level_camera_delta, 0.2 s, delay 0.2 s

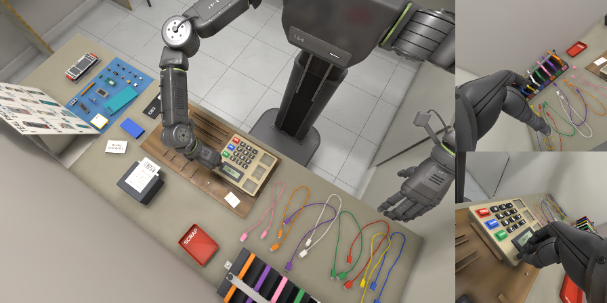R -77 816 275, 0 100 0, 94 0 -33, 8, tips 13 29 104, 19 50 105, 5 49 105, -8 36 48, -18 34 44. L 347 531 105, 0 100 0, 58 0 81, 81, tips 13 10 103, 18 -89 104, 3 -90 105, -11 -90 102, -24 -88 86. Base. Camera 1738, -3 93 36, 100 3 0

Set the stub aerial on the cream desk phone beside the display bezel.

R500504500500539500492t500509497i500497499m500495498r500500500l501501499 L500500500 B500500500
